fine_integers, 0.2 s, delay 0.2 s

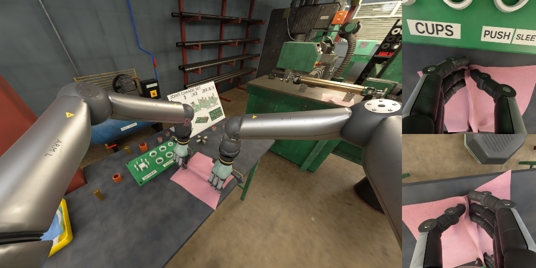R 484 -37 11, -14 12 -98, -75 63 18, 6, tips 0 -15 143, 23 9 145, 0 9 146, -23 8 145. L 598 143 6, -5 4 -100, 76 -64 -6, 4, tips 0 11 144, 23 -10 147, 0 -10 147, -23 -11 146. Base. Head 6 37. Camera 142 9 560, 79 8 -61, 10 -100 0
48408,-3672,1095,12858,-27667,-2551,551,0,-1468,14270,2303,854,14543,0,852,14553,-2303,800,14528,59834,14281,636,-27947,-13020,431,414,0,1145,14395,2303,-984,14652,0,-1039,14668,-2303,-1070,14632,0,0,0,983,6504

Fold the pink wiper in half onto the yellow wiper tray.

48890,-4037,894,12908,-27673,-2448,0,0,-1336,14372,2303,572,14574,0,562,14487,-2303,547,14559,59860,14294,533,-27933,-13024,430,604,0,1367,14432,2303,-995,14572,0,-1002,14652,-2303,-1104,14575,-4,2,-4,982,6508
